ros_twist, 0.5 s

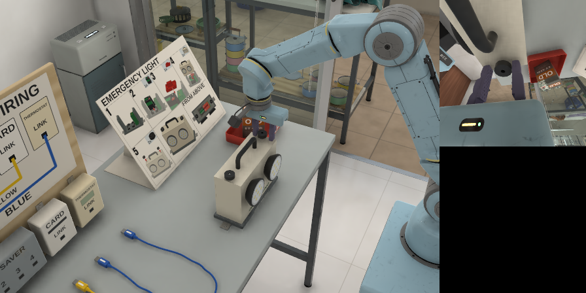R 555 17 165, 0 0 -100, 100 0 0, 36. Camera 115 893 928, 42 -65 -64, -86 -51 -4

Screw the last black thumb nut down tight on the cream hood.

twist: {linear: {x: -0.001, y: -0.009, z: 0.003}, angular: {x: 0.00, y: 0.00, z: 0.00}}
gripper: {position: 0.036}
